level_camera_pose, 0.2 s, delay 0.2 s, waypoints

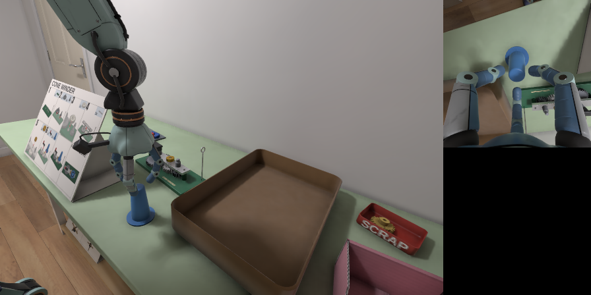R -181 295 396, 0 100 0, -17 0 99, 46, tips 0 -32 146, 27 15 146, -26 15 146. Base. Camera 403, 3 43 90, 100 -8 0
R455574349500600500483500599046t500500500i500500500m500500500 B500500500

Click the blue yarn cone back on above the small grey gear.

R455588349500600500483500598049t500499501i502501501m498501501
